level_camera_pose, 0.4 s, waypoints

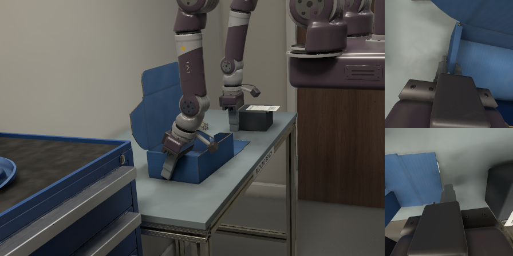R 120 446 1620, 0 100 0, 40 0 92, 0. L -95 463 1254, -38 90 20, 46 0 89, 13. Base. Camera 1266, -2 26 97, 100 6 0
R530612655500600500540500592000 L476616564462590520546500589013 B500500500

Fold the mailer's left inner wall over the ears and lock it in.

R530619655499600500547500588000 L476617563460589522547499588007 B501501499
